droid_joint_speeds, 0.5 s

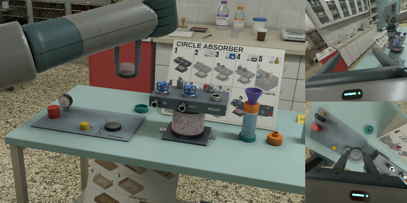R joints 103 37 -99 82 -80 91 10, 690 -262 198, 0 0 -100, 56 -83 0, 56. L joints 57 35 -10 138 -124 89 19, 602 183 443, 83 -52 -20, -55 -82 -17, 128. Torso joints 675. Base. Camera -390 -825 575, 85 37 -37, 41 -91 3

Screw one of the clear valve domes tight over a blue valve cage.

[0.11, 0.24, -0.04, -0.21, -0.01, 0.14, -0.85, 0.58, 0.01, 0.00, 0.00, 0.00, 0.00, 0.00, 0.00, 0.00, -0.004, 0.000, 0.000, 0.000]
